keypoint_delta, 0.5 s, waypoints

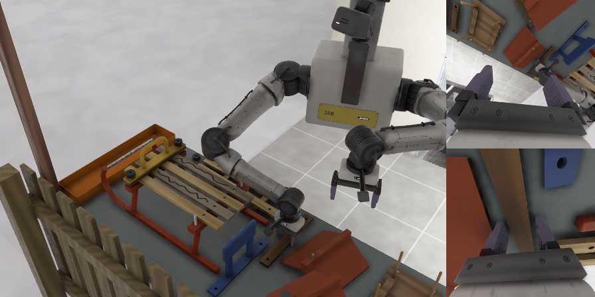R 208 1274 1114, 0 100 0, -76 0 65, 52. L 330 862 889, 0 100 0, -95 0 32, 94. Base. Camera 1298, -1 62 79, 100 2 0

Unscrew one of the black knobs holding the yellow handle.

R458415507461499485540500516 L500500500 B500500500
